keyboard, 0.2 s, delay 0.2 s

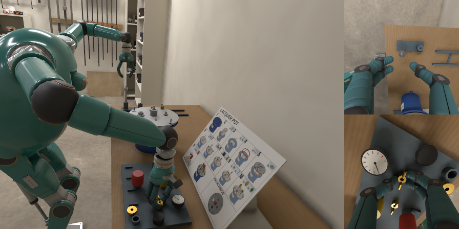R 10 531 562, 1 100 0, -72 0 -69, 15, tips 0 -16 146, 12 16 147, -12 16 147. L -276 312 1424, 1 100 0, 97 -1 24, 34, tips 0 26 145, 12 -25 147, -12 -25 146. Base. Camera 561, 3 37 93, 100 -9 0

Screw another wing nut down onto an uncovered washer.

R> x7 thumb 0 -4 0 index 0 3 0 middle 0 -3 0 L> x1
